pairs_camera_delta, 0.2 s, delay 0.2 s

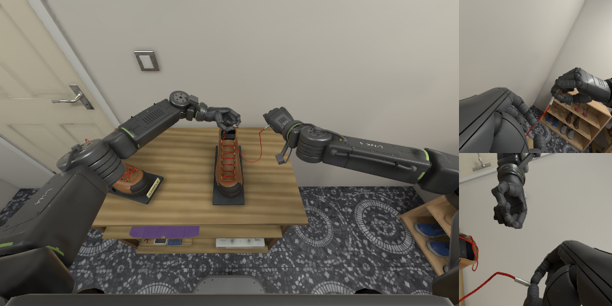R 140 -101 584, 4 -7 100, -60 -80 -3, 0, tips 14 31 91, 16 43 92, 6 38 55, -9 35 49, -18 34 45. L 22 -84 579, 66 75 -7, -69 56 -46, 6, tips 14 -26 90, 15 -53 91, 5 -37 62, -9 -34 55, -18 -33 49. Base. Head 0 50. Camera 719, 0 -64 -77

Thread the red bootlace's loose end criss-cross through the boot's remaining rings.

R: position x=-39 y=+21 z=-38 rotation rx=+8.9 ry=+3.7 rz=-4.5 thumb thumb_x=+0 thumb_y=+5 thumb_z=-2 index index_x=+1 index_y=-6 index_z=-4 middle middle_x=+0 middle_y=+0 middle_z=-1 ring ring_x=+0 ring_y=+0 ring_z=+0 little little_x=+0 little_y=+0 little_z=-1 | L: position x=+48 y=+29 z=+4 thumb thumb_x=+0 thumb_y=+0 thumb_z=+0 index index_x=+0 index_y=+0 index_z=+0 middle middle_x=+0 middle_y=+0 middle_z=+0 ring ring_x=+0 ring_y=+0 ring_z=-1 little little_x=+0 little_y=+0 little_z=+0 | base forward=+0 left=+0 turn_left=+0.0 | head pan=-0.1 tilt=+0.0
